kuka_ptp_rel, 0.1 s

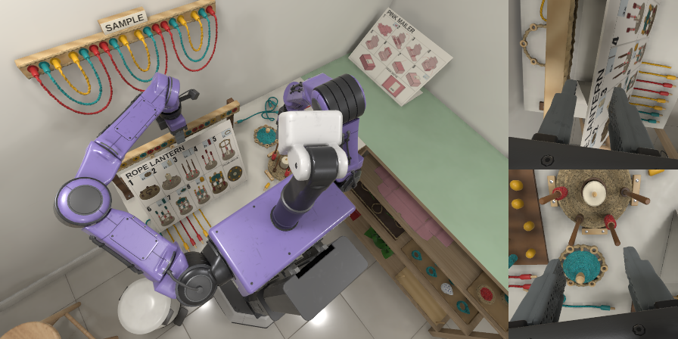R joints 169 -15 -17 138 40 -45 -34, 343 -309 213, 0 0 -100, -15 99 0, 61. L joints 127 25 68 93 91 101 -64, 485 66 324, 0 0 -100, -100 4 0, 35. Torso joints 780. Base. Camera -26 215 1096, 31 -33 -89, -59 -80 9

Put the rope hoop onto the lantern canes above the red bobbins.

R: PTP_REL {A1 0.31, A2 0.00, A3 -0.06, A4 0.31, A5 -0.04, A6 0.08, A7 -0.16}
L: PTP_REL {A1 0.17, A2 0.12, A3 0.09, A4 0.36, A5 0.00, A6 -0.01, A7 0.26}
SET_base({forward -0.4, left 0.0, turn_left -0.04})
